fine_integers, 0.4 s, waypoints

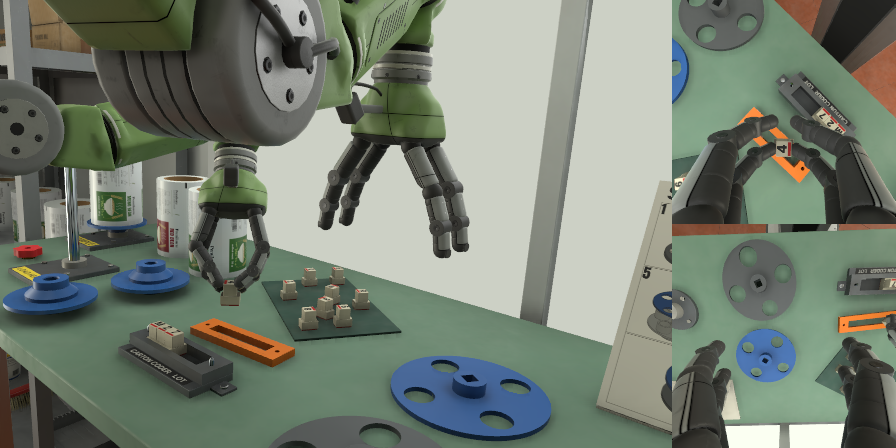R 367 -127 213, 0 0 -100, 0 100 0, 126, tips 18 -74 147, 18 74 147, -18 74 147, -18 -74 147. L 343 106 102, -29 -31 -91, -72 69 0, 12, tips 18 14 146, 18 -14 146, -18 -15 147, -18 15 147. Base. Camera -105 -446 335, 75 63 -21, 65 -76 5
36681,-12687,21337,-4,-31391,-12,12610,1842,-7385,14667,1842,7365,14673,-1842,7365,14673,-1842,-7367,14672,34300,10644,10218,10665,-25137,2415,1215,1842,1389,14625,1842,-1426,14621,-1842,-1521,14719,-1842,1519,14686,0,0,0

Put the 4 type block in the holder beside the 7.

36692,-12694,21337,-4,-31402,-5,12610,1842,-7381,14668,1842,7362,14675,-1842,7362,14675,-1842,-7362,14675,28505,9397,9011,18280,-20969,4081,1202,1842,1376,14584,1842,-1450,14630,-1842,-821,14519,-1842,819,14486,1,7,2
